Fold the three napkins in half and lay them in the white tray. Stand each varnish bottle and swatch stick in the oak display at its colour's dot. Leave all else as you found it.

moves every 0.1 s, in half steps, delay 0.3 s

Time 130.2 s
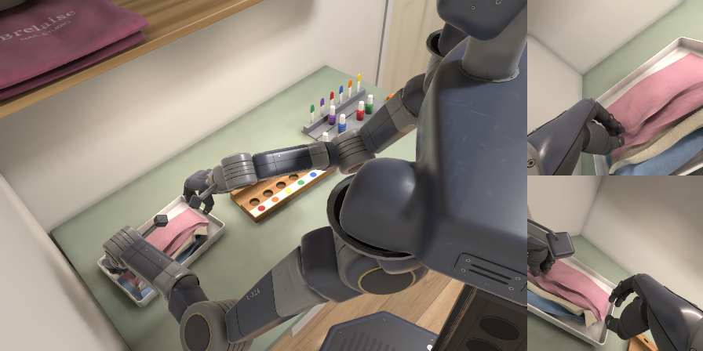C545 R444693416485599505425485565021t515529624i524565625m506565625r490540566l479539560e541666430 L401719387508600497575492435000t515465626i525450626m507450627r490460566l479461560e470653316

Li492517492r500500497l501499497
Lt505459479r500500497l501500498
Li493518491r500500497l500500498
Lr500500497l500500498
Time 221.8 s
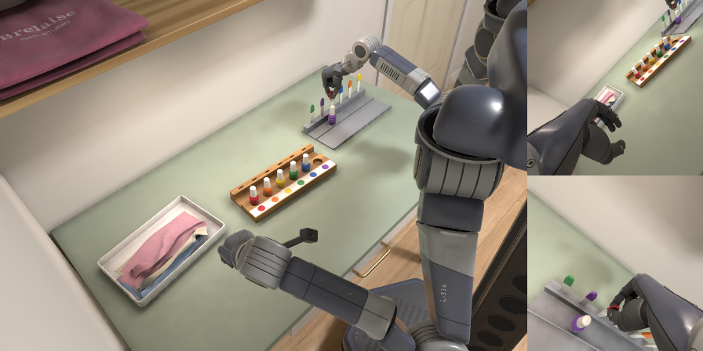C545 R543701544500600500432500573000t515540624i516554625m507543569r490540561l479539555e614674474 L478685366496600507547509412021t515472624i523435625m506435625r490460566l479461559e554664306

R502478498
R502478498m500501498r499501498l500501499
R502478500
R502478500
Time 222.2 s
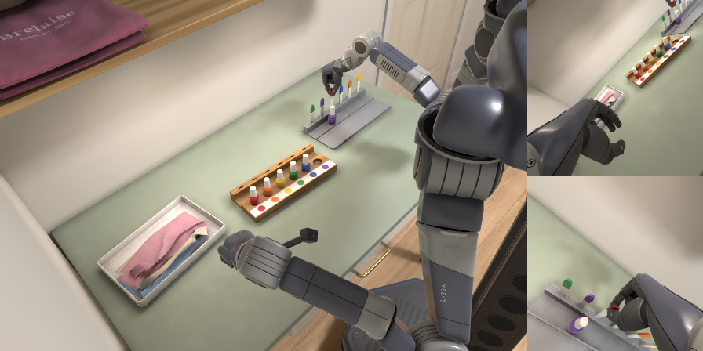C545 R543697544500600500432500573000t515540624i516554626m507544566r490541558l479540553e614673475 L478685366496600507547509412021t515472624i523435625m506435625r490460566l479461559e554664306

R502478498t503520492m500501499r500502499l500501499
R500482498
R500486500
R502488500
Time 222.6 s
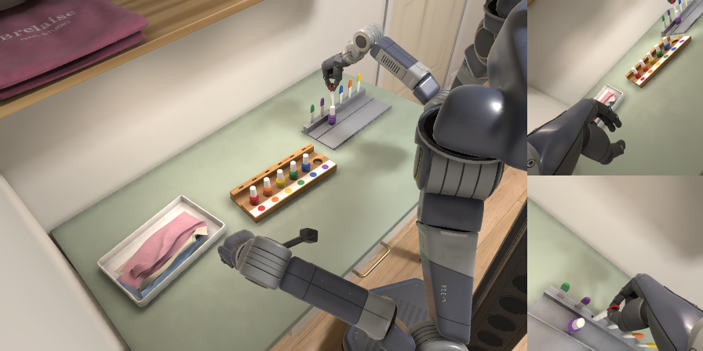C545 R543692544500600500432500573000t515541624i516554626m507545564r490542556l478541552e613672477 L478685366496600507547509412021t515472624i523435625m506435625r490460566l479461559e554664306

R502492498
hold
hold
hold
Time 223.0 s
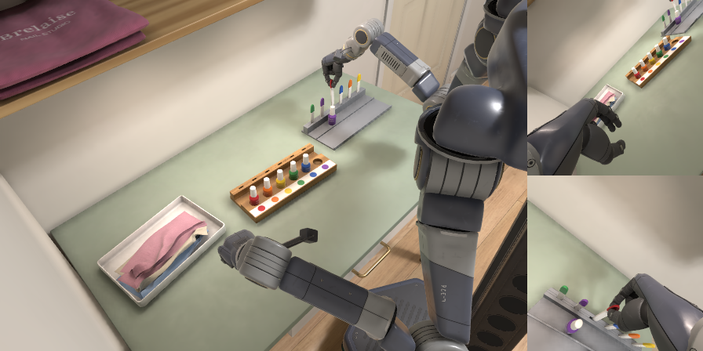C545 R543689544500600500432500573000t515541624i516554626m507545563r490543556l478542551e613672478 L478685366496600507547509412021t515472624i523435625m506435625r490460566l479461559e554664306

hold
hold
R502500498
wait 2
R493498505
R480494508
R465492509500502500500
R456492503502504502500e483484523
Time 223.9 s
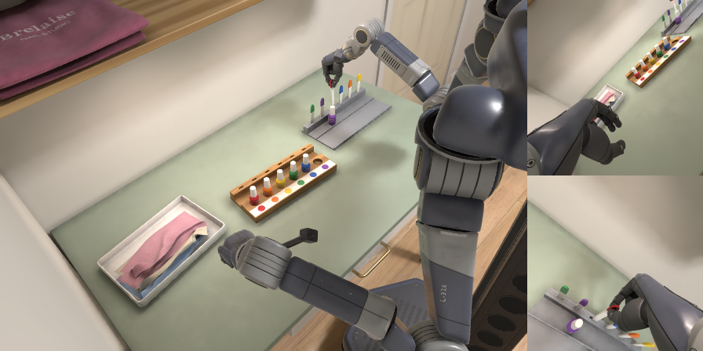C545 R543689544500600500432500573000t515541624i516554626m507546563r490543556l478542551e613672478 L478685366496600507547509412021t515472624i523435625m506435625r490460566l479461559e554664306

R448494483503506503500
R445496462505510503500
R443496449507512506500
R444496445507512506500
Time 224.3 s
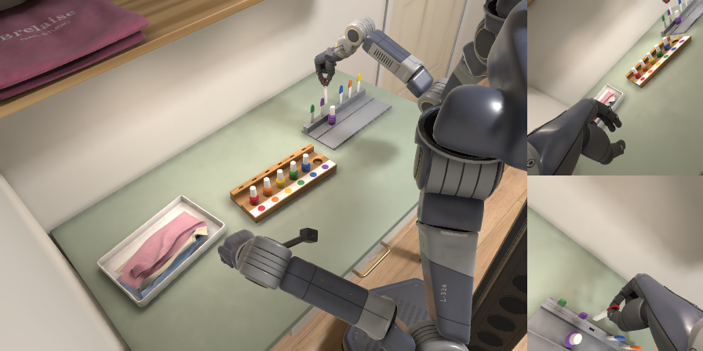C545 R536688545500600500433500574000t515541624i516554626m507545563r490543556l478542551e610669482 L478685366496600507547509412021t515472624i523435625m506435625r490460566l479461559e554664306

R446498446505512505500
R446500448505510503500
R448500446505508503500
R451498443503506503500
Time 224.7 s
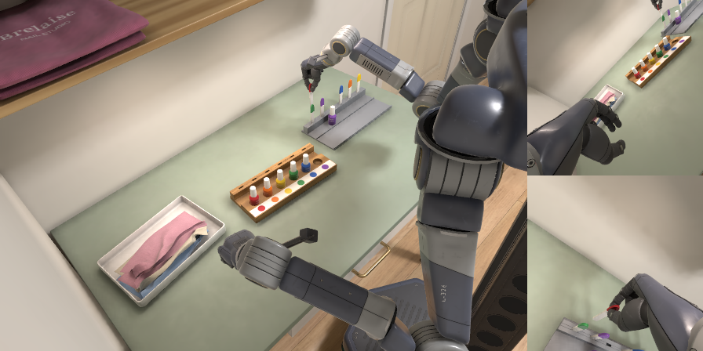C545 R523688535497600505439494579000t515541624i516554626m507546563r490543556l478542551e605670479 L478685365496600507547509412021t515472624i523435625m506435625r490460566l479461559e554664306

R456500439
R458500438
R458500438e472490498
R458500438e469488500
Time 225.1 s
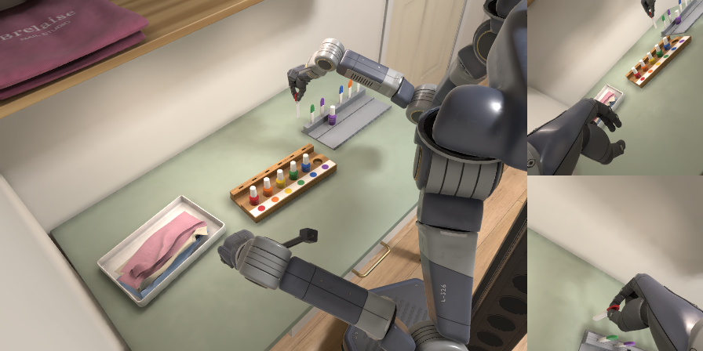C545 R511688523495600508445490583000t515541624i516554626m507545563r490543556l478542551e598670476 L478685365496600507547509412021t515472624i523435625m506435625r490460566l479461559e554664306

R458500438t504520492
R458498438
R458498436
R458500438
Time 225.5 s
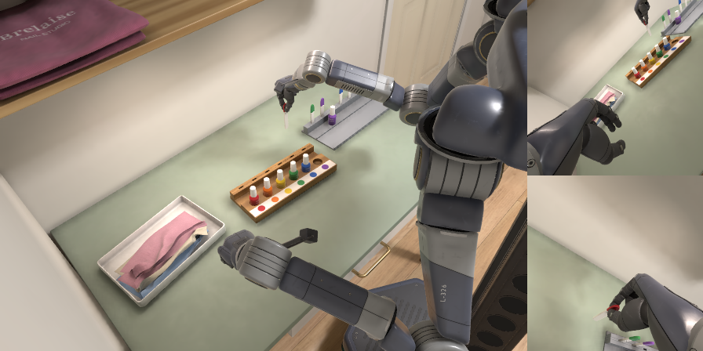C545 R501688509495599509445490583000t515541624i516554626m507546563r490543556l478542551e592668475 L478685365496600507547509412021t515472624i523435625m506435625r490460566l479461559e554664306

R458500438
R458500438
R458500438
R460498438
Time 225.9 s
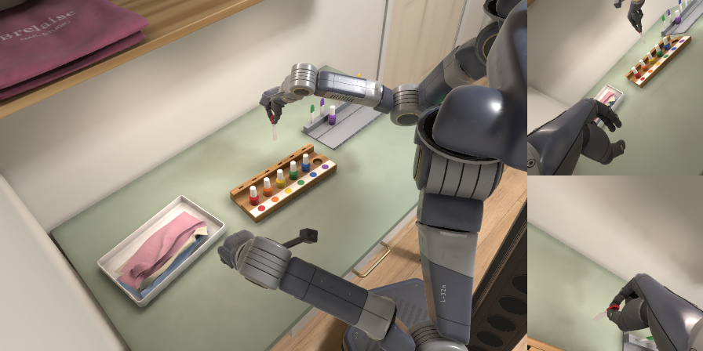C545 R491688495495599509445490583000t515541624i516554626m507545563r490543556l478542551e584665472 L478685365496600507547509412021t515472624i523435625m506435625r490460566l479461559e554664306

R460498438
R458500438e456470478
R458500438
R460498438
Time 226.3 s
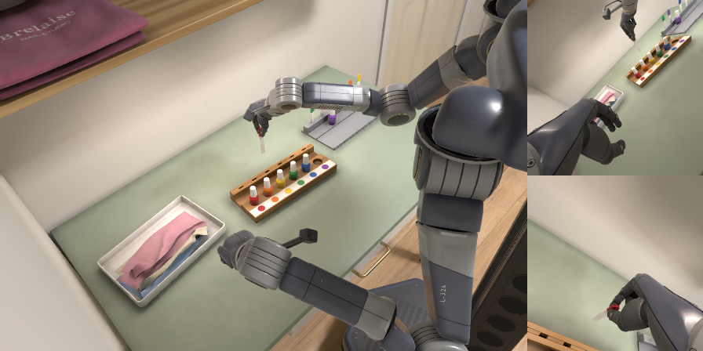C545 R482688481495599509445490583000t515541624i516554626m507546563r490543556l478542551e575661468 L478685365496600507547509412021t515472624i523435625m506435625r490460566l479461559e554664306

R462500437
R466502438
R476504442
R486508450
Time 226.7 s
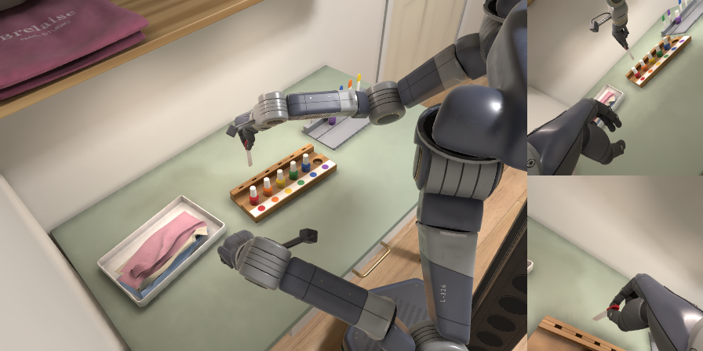C545 R472688467495600509445490583000t515541624i516554626m507546563r490543556l478542551e565655462 L478685365496600507547509412021t515472624i523435625m506435625r490460566l479461559e554664306

R496514469
R501516486
R503510497
R502502500
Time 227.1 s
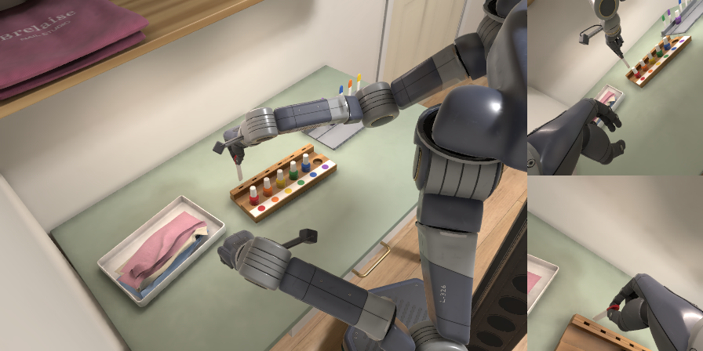C545 R466690454495599509445490583000t515541624i516554626m507545563r490543556l478542551e558650453 L478685365496600508547509412021t515472624i523435625m506435625r490460566l479461559e554664306

hold
hold
hold
hold
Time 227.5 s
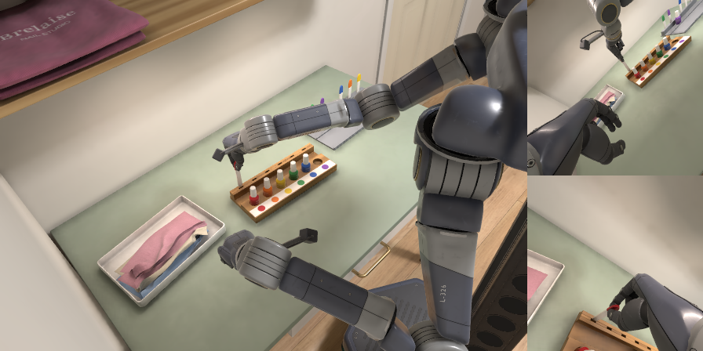C545 R466693452495599509445490583000t515541624i516554626m507545563r490543556l478542551e558650452 L478685365496600508547509412021t515472624i523435625m506435625r490460566l479461559e554664306

R503498503
hold
R504498501
hold
R504498501
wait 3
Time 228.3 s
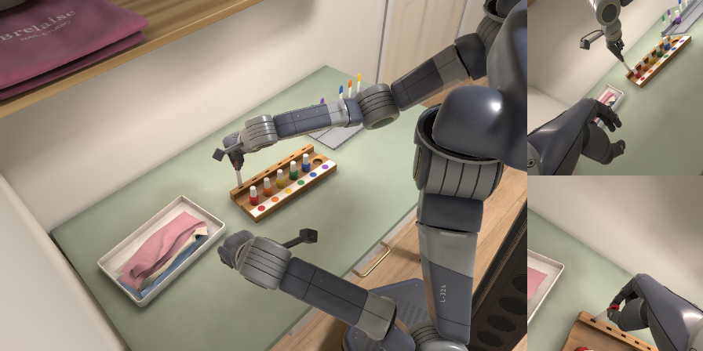C545 R466692452495599508445490583000t515541624i516554626m507545563r490543556l478542551e558650452 L478685365496600508547509412021t515472624i523435625m506435625r490460566l479461559e554664306

hold
R504500499
R504502499
hold
R504500499
R504500499
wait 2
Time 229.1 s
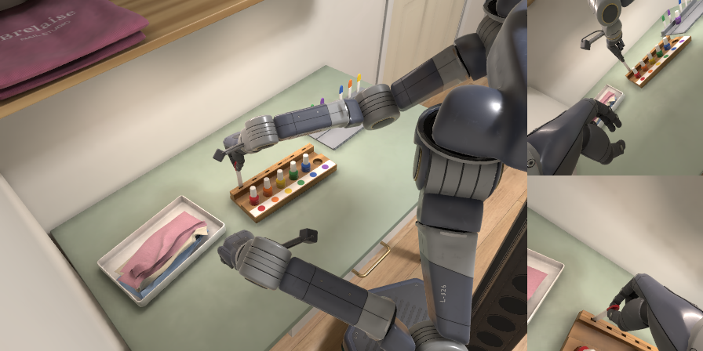C545 R466693452495599508445490583000t515541624i516554626m507546563r490543556l478542551e559650452 L478685365496600508547509412021t515472624i523435625m506435625r490460566l479461559e554664306

hold
R502500500
R502500498
R502500498
R502502498
R504504501
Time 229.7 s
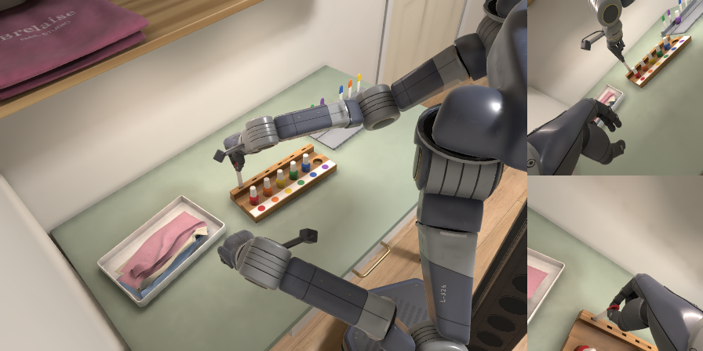C545 R466693452495599509445490583000t515541624i516554626m507546563r490543556l478542551e559651452 L478685365496600508547509412021t515472624i523435625m506435625r490460566l479461559e554664306

R504504501
R504504501
R504506501
hold
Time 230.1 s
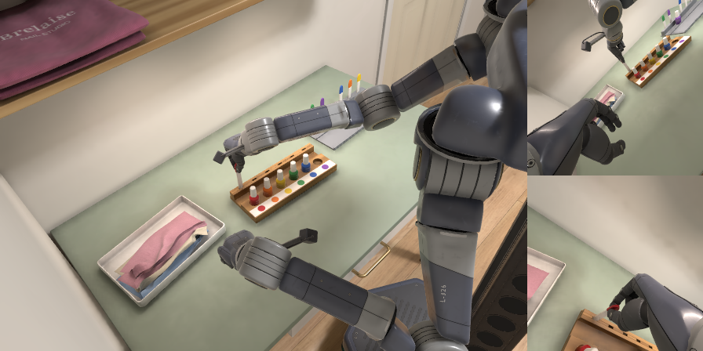C545 R466694452495599509445490583000t515541624i516554626m507545563r490543556l478542551e559651451 L478685365496600508547509412021t515472624i523435625m506435625r490460566l479461559e554664306

R504508501
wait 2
R504504501
R504502501
R504500501
R504498501
R503496503
hold
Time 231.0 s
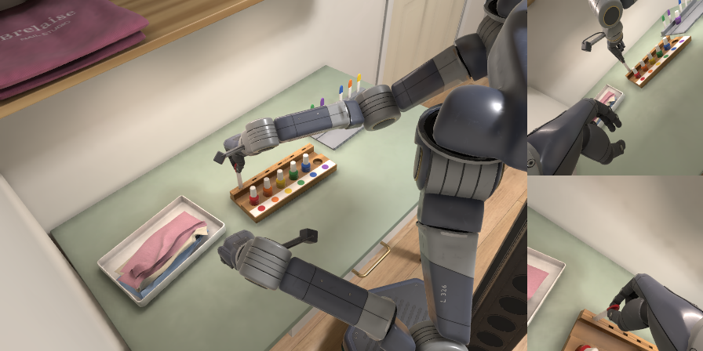C545 R466694452494599509445490583000t515541624i516555626m507546563r490543556l478542551e559651451 L478685365496600508547509412021t515472624i523435625m506435625r490460566l479461559e554664306

hold
hold
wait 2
R502500502
R502502502t505520492
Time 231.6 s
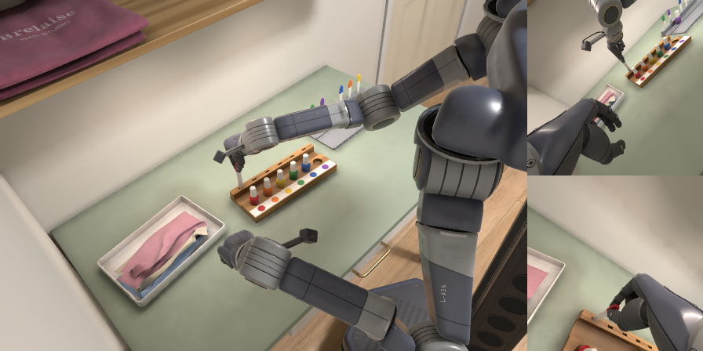C545 R466694452495599508445490583000t515541624i516555626m507545563r490543556l478542551e559651452 L478685365496600508547509412021t515472624i523435625m506435625r490460566l479461559e554664306

R502502500
R502502498
R504502501
R504502501
R502504500
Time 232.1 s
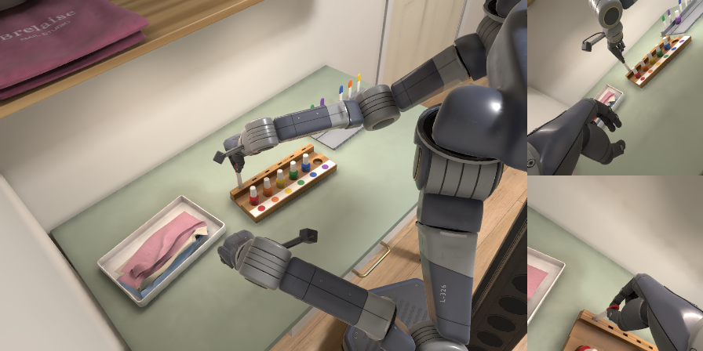C545 R466694452495600508445490583000t516541624i516554626m507545563r490543556l478542551e559651451 L478685365496600508547509412021t515472624i523435625m506435625r490460566l479461559e554664306

R502502500
hold
hold
hold
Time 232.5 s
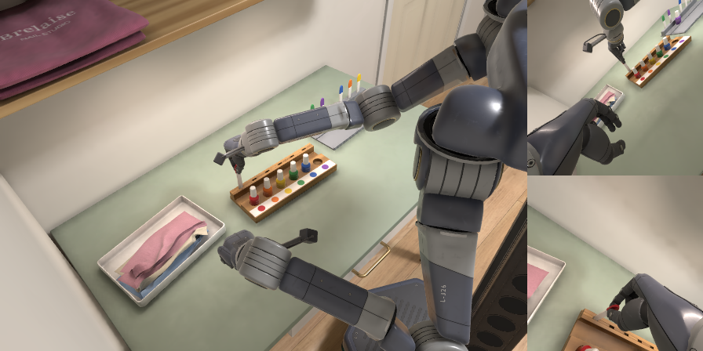C545 R466695452495599508445490583000t516541624i516554626m507545563r490543556l478542551e559651451 L478685365496600508547509412021t515472624i523435625m506435625r490460566l479461559e554664306

R504500501
R504502501
R502504500
R502506500
R504508501
R504510501
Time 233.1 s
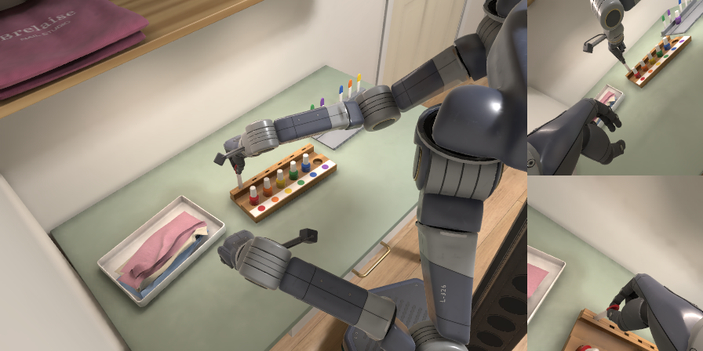C545 R466696452495599508445490583000t516541624i516554626m507545563r490543556l478542551e559651451 L478685365496600508547509412021t515472624i523435625m506435625r490460566l479461559e554664306

R504510501
R502508498
R502508500
R502506500
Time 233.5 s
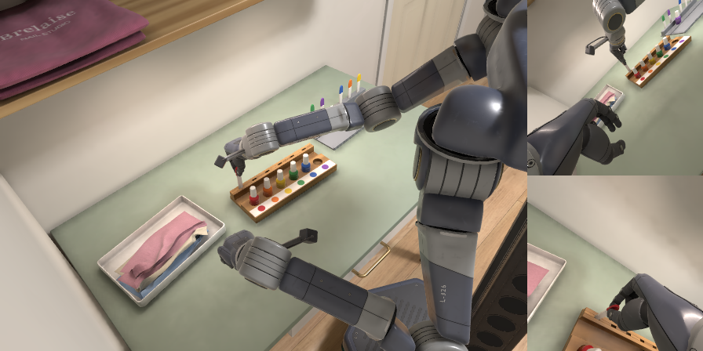C545 R466698452495599508445490583000t516541624i516554626m507545563r490543556l478542551e559651451 L478685365496600508547509412021t515472624i523435625m506435625r490460566l479461559e554664306

R504504501
hold
R504502501
hold
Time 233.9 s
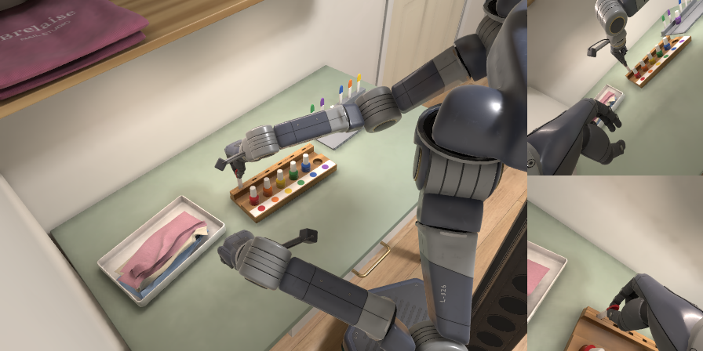C545 R466700452495599509445490583000t516541624i516554626m507545563r490543556l478542551e559651451 L478685365496600508547509412021t515472624i523435625m506435625r490460566l479461559e554664306

hold
Rt502510497i502489496
Rt499500500i500499500
Rt500499500i500501500
Rt501498500i500502500
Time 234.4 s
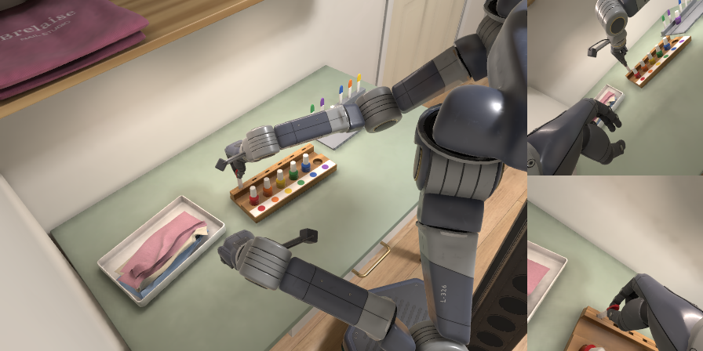C545 R466700452494599509445490583000t516541624i516555626m507545563r490543556l478542551e559652451 L478685365496600508547509412021t515472624i523435625m506435625r490460566l479461559e554664306

Rt501497499i500503499
Rt500492499i499508499m500500502r500499502l500499501
Rt500490500i499509500m500498506r500496503l501497503
Rm500499504r500499505l501498505
